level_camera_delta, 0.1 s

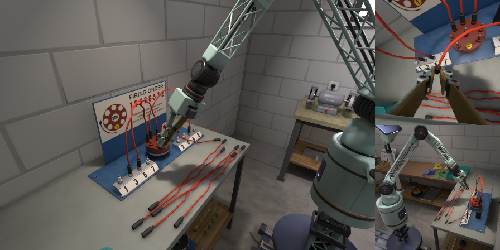R -96 471 732, -49 87 -6, 72 44 54, 16. Base. Camera 661, 1 47 88, 100 -2 0

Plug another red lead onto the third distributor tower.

R522495533523486502484 B500500500
